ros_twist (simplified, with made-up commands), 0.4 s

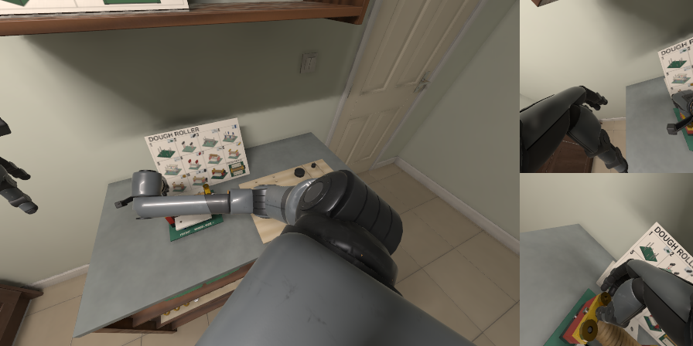R 647 -145 133, -1 0 -100, 93 -37 0, 30, tips 16 24 123, 26 70 125, 6 70 124, -13 41 61. L 604 58 431, 0 0 -100, -100 0 0, 96, tips 17 13 122, 29 -106 123, 6 -107 125, -18 -107 121. Base. Head -53 47. Camera 99 -64 710, 41 -54 -73, -80 -61 0

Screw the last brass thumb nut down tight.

right_twist: {linear: {x: -0.002, y: -0.003, z: -0.002}, angular: {x: 0.01, y: 0.01, z: 2.08}}
right_gripper: {position: 0.029}
right_thumb: {thumb_x: 0.000, thumb_y: 0.000, thumb_z: 0.000}
right_index: {index_x: 0.000, index_y: 0.000, index_z: 0.000}
right_middle: {middle_x: 0.000, middle_y: 0.000, middle_z: 0.000}
right_ring: {ring_x: 0.001, ring_y: 0.002, ring_z: 0.008}
left_twist: {linear: {x: 0.000, y: 0.000, z: 0.000}, angular: {x: 0.00, y: 0.00, z: 0.00}}
left_gripper: {position: 0.096}
left_thumb: {thumb_x: 0.000, thumb_y: 0.000, thumb_z: 0.000}
left_index: {index_x: 0.000, index_y: 0.000, index_z: 0.000}
left_middle: {middle_x: 0.000, middle_y: 0.000, middle_z: 0.000}
left_ring: {ring_x: 0.000, ring_y: 0.000, ring_z: 0.000}
cmd_vel: {linear: {x: 0.000, y: 0.000}, angular: {z: 0.000}}
head: {pan: 0.00, tilt: 0.00}
